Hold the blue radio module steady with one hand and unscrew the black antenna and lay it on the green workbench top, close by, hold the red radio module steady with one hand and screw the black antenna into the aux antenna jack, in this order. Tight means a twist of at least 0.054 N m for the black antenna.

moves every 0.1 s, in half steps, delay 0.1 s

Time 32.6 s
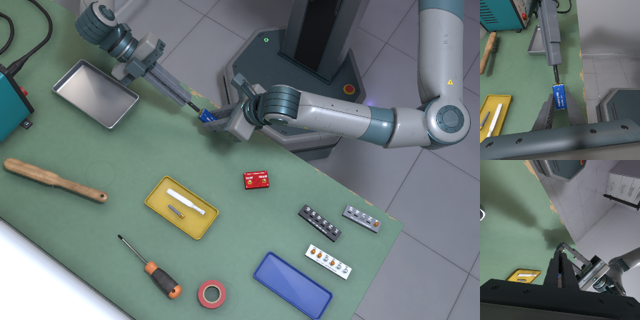C567 R482762402571562466570438535007e432740508 L496775396444579526542500591027e618726373

R499498503406416545500
R499498503406416545500
R499498503406416545500
R499498503404416546500
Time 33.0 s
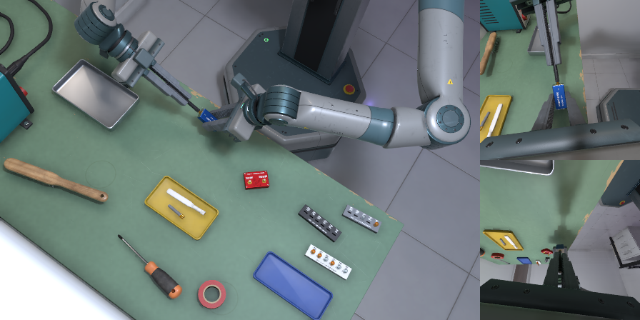C567 R482761403571562467548492588007e434743507 L496775396444579526542500591027e618725373

R499496503404418546500
R500498504404418546500
R499496503406418545500e507508492
R499496503406416545500
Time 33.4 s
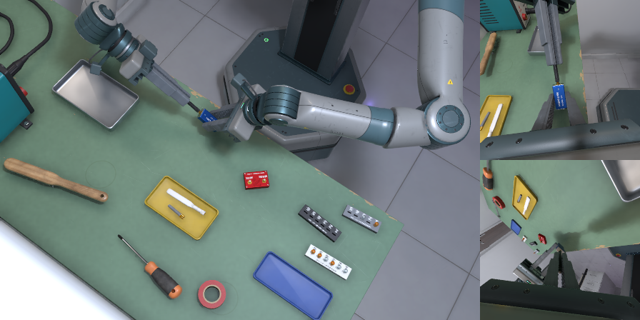C567 R482761403571562466496552586007e436746506 L495775396444579526542500591027e618725373

R499496503404416546500
R501496502403416544500
R499496503409422543500
R499496503436444529500
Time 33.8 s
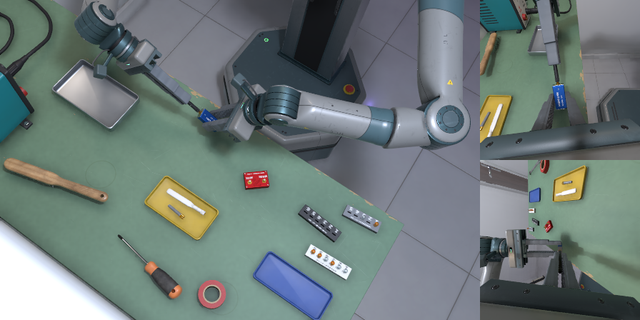C567 R482761403571562467446579530007e437747506 L496775396444579526542500591027e618726373

hold
hold
hold
hold
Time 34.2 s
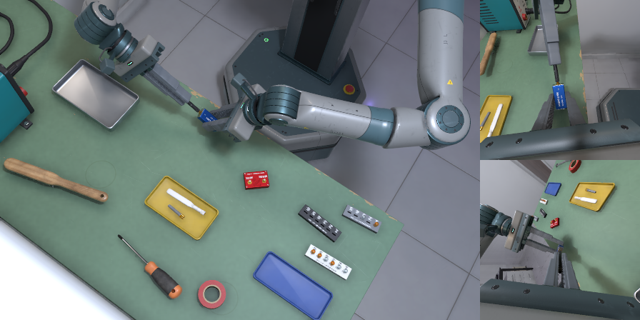C567 R482761403571562467435576503007e438749505 L495775396444579526542500591027e618726373

R501496502500500500514
R501496502500500500509
hold
R501498502
R501498502505506497500
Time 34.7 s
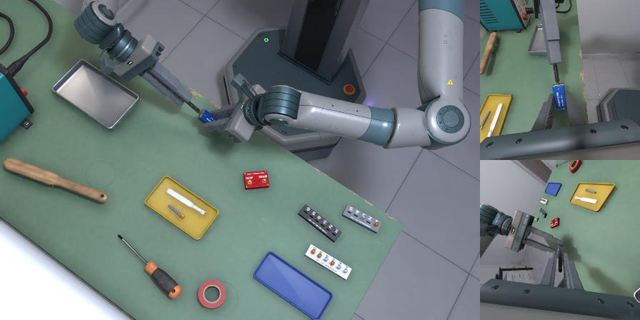C567 R482761403571562467435576502016e438748505 L496775396444579526542500591027e618726373

R499498503532528484500e496490500
R499496503564554471500
R498494504586574460500
R498496504594580458500
